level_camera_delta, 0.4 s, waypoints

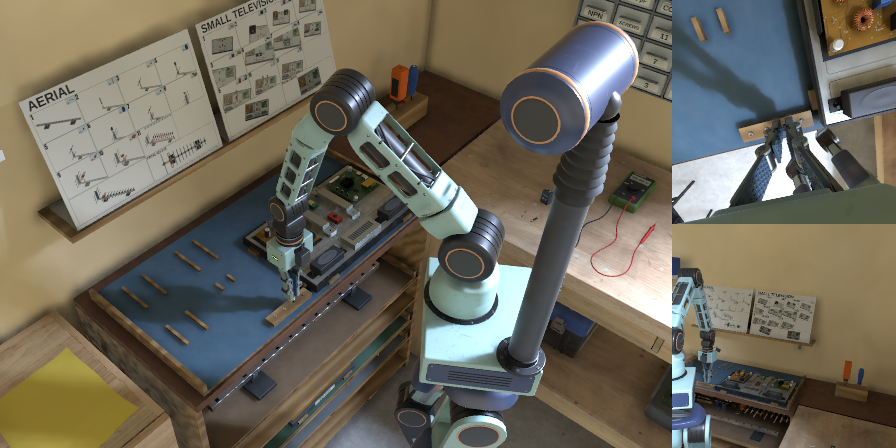R -91 1244 1109, -1 100 0, 66 0 75, 8. Base. Camera 1299, 1 68 74, 100 -1 0

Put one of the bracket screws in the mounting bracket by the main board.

R507462553500501501493 B500500500
